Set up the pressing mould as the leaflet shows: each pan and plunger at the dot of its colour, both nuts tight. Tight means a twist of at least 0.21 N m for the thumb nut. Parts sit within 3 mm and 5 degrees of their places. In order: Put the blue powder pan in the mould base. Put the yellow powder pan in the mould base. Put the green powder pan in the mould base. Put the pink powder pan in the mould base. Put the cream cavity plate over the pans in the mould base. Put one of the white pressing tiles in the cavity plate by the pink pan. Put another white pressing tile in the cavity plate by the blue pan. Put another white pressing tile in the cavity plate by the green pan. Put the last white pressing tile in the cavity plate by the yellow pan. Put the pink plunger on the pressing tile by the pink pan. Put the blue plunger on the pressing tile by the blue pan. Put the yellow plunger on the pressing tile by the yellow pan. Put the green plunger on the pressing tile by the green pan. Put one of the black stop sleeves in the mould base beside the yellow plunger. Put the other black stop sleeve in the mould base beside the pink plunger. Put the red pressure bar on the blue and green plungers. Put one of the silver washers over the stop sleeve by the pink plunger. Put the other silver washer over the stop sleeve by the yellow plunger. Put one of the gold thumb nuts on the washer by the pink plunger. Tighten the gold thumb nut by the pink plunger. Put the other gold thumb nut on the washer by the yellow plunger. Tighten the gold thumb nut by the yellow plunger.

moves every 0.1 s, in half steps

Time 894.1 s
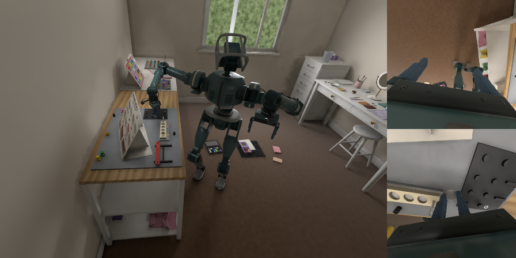C535 R444705580511599506447500585024e451632651 L599646456500600500409500541110e654623496

R520502398500478502500
R529500401500478500500
R537500402498480500500
R543500405498480500500
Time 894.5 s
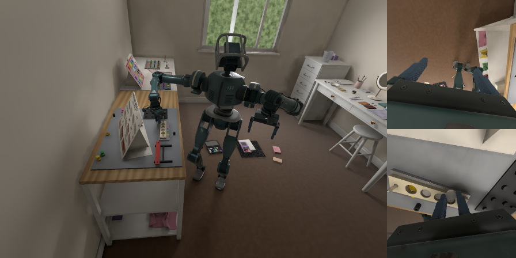C535 R451706558509599508434500575024e442645631 L599646456500600500409500541110e654623496

R547500407500480500500e484538401
R550506411500480500500e493534402
R544512419500482500500e501532407
R531524445500488498500
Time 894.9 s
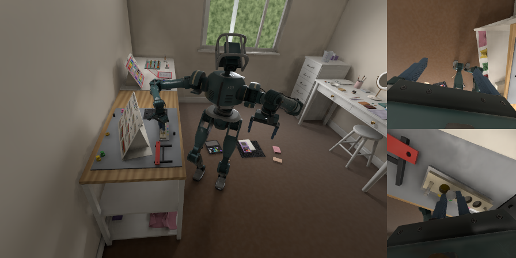C535 R461707539508599510424500565024e440654609 L599646456500600500409500541110e654623496

R515528472500494500500
R505520491
R502506500498498500500
R500500500
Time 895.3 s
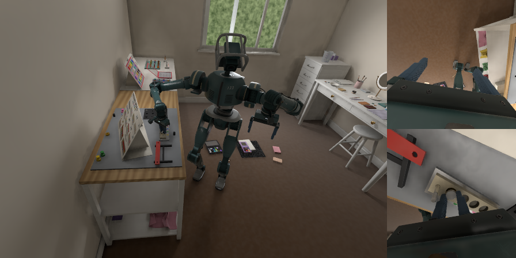C535 R463711537508599509422500563024e440656605 L599646456500600500409500541110e654623496

hold
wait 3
R500502500502500498500
R500504502
R500506502
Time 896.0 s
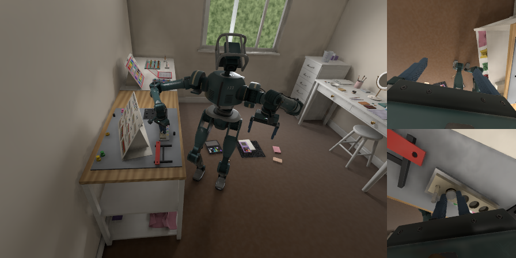C535 R462711537509599510422501563024e440656605 L599646456500600501409500541110e654623496

R500506500502502500500
hold
R500502500500500500500
R500500500
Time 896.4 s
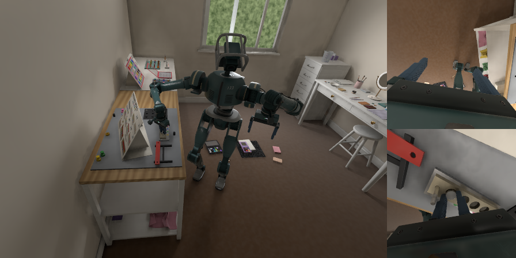C535 R462712537509599511423500563024e441656605 L599646456500600501409500541110e654623496

hold
hold
R500500500500500500514
R500500500500500500507
hold
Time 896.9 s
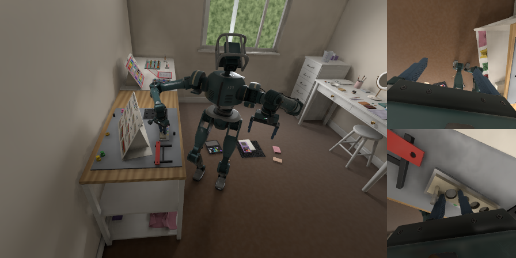C535 R462712537509599511423501563031e441656605 L599646456500600500409500541110e654623496

hold
R500490500
R500476502
R492462517
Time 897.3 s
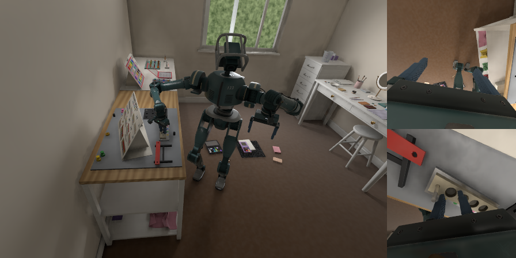C535 R462709537509599510423501563031e440656605 L599646456500600501409500541110e654623496

R476456542498500502500
R464464566496500502504
R457480580494500505500
R454494585494500505500
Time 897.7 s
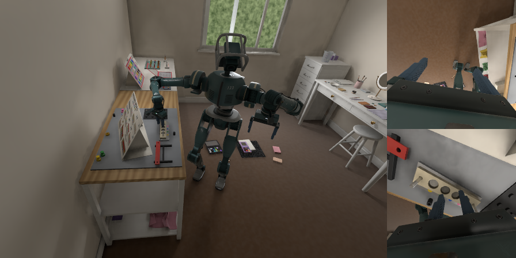C535 R455702550507599507423501563035e440649621 L599646456500600501409499541110e654623496

R454498587496500502500
R452500589496500502500
R452500587494500505500
R452500587494500505500
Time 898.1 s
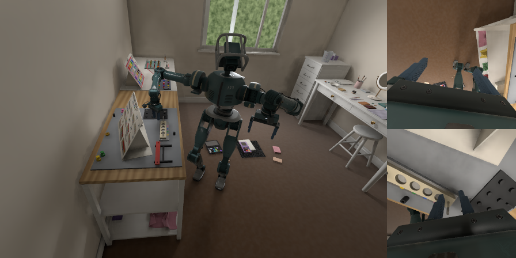C535 R445702570504600503423501563035e446638643 L599646456500600501409499541110e654623496

R452500587496500504500
R452500587496500504500e549460570
R452500585494500505500e552466565
R448500583494500505500e549470554
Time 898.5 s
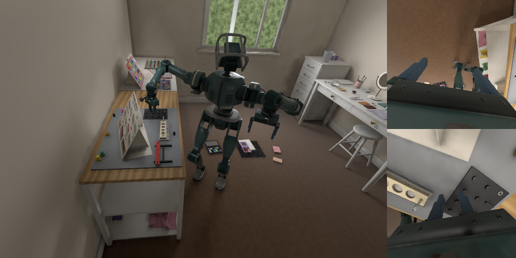C535 R434702589500600499423501563035e457628659 L599646456500600501409500541110e654623496

R441500580494500505500e544476544
R433500575494500505500
R426500565496500504500
R417500552496500504500
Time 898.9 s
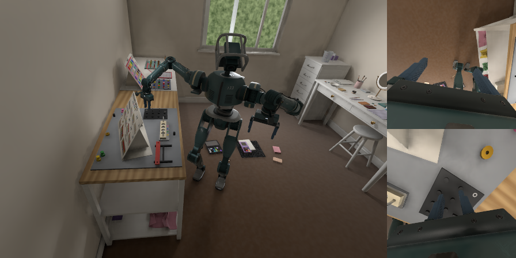C535 R419702606497600495423501563035e464624666 L599646456500600500409499541110e654623496

R409500539496500504500
R404500529496500504500e476524482
R402500522494500505500
R401502512494500505500
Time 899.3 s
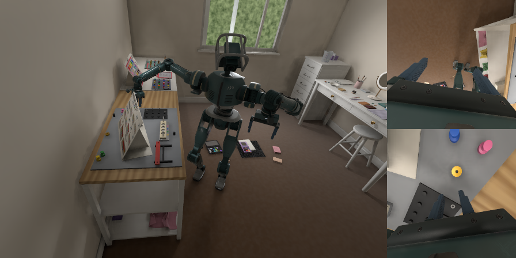C535 R398702613495599491423502563035e460629662 L599646456500600501409500541110e654623496

R398500506495500507500
R402500501495500507500
R403502499497500506500
R419504498496500504500
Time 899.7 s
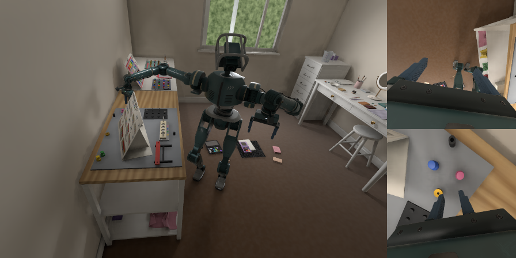C535 R376702614491599487422501563035e450635650 L599646456500600500409500541110e654623496

R443506497
R468504497
R488502497500500502500
hold
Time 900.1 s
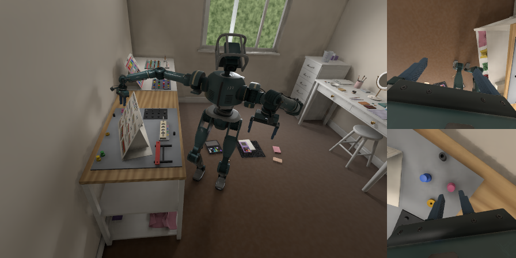C535 R368703614490598485422501563035e446640642 L599646456500600500409500541110e654623496

R500500500
hold
hold
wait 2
R497518494
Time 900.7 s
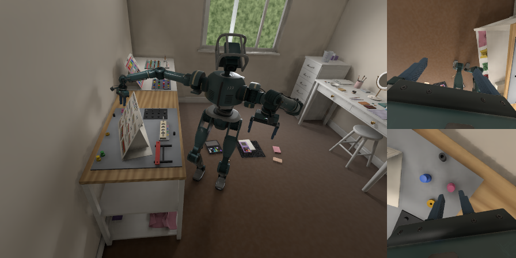C535 R368703614490598486422501563035e446639642 L599646456500600500409500541110e654623496

R495536490500502502500
R495540488
R495534492500500500500
R495528494
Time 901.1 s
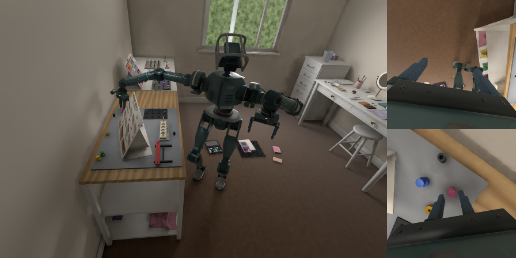C535 R367711612489598486423501564035e444642639 L599646456500600500409500541110e654623496

R498524496
R500514500
R500504500
hold
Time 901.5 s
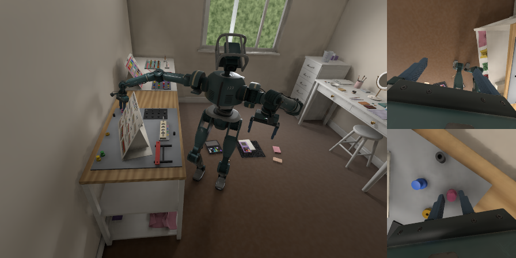C535 R367714612489598486423501564035e444643638 L599646456500600500409500541110e654623496

R500500498500500500482
hold
hold
hold
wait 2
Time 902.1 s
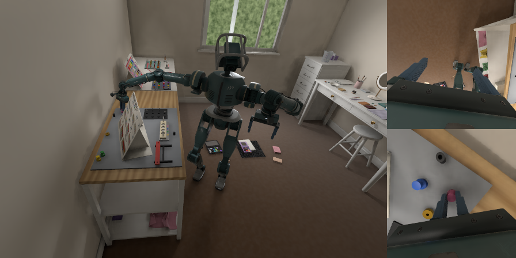C535 R367714611489598486423501564020e444643638 L599646456500600500409500541110e654623496

R500500500500500500495
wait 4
R500482500
R500460500
R504434500
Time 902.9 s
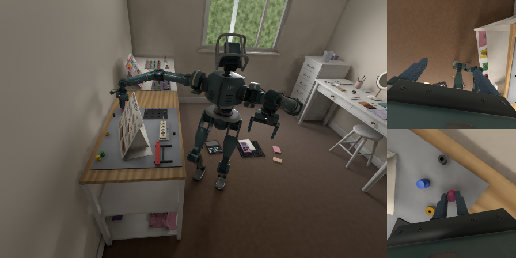C535 R367709611489598486423500563020e444642639 L599646456500600500409500541110e654623496

R508414497500498500500
R517404492
R529406485500496500500
R544414476500492500500
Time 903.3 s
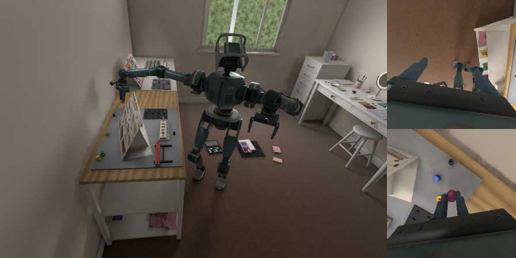C535 R372688609489598485421500561020e447638645 L599646456500600500409500541110e654623496

R561428468500490498500e520490536
R577454460500488498500e520498538
R588476455502484498500e526494540
R594492453500484498500
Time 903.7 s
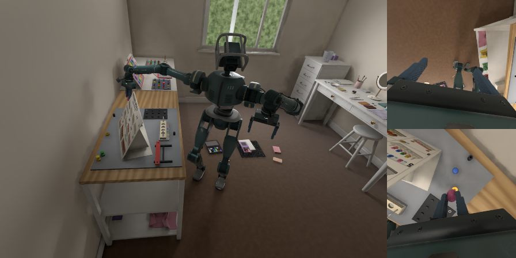C535 R389678600490598486415499553020e452635654 L599646456500600500409500541110e654623496

R594500453500484498500
R596502451500484496500
R594502451500484496500
R596502449500484498500e509504513
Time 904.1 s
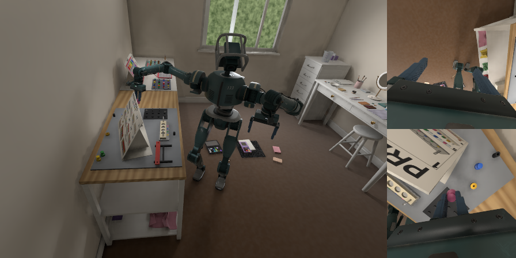C535 R410678589492599485409499542020e456633659 L599646456500600501409500541110e654623496

R596502449498484498500
R594502451498484498500
R596504451500484498500
R596502449500484498500
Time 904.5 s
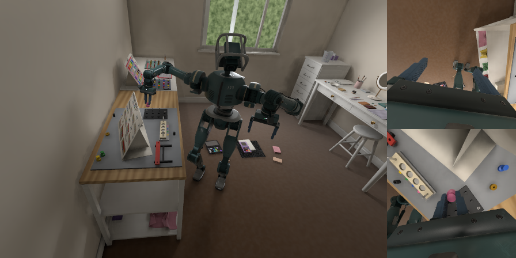C535 R431678578494598484405499531020e457634660 L599646456500600500409500541110e654623496

R594504451500484498500
R592514453500484498500
R588528455498486498500
R577552460498488498500
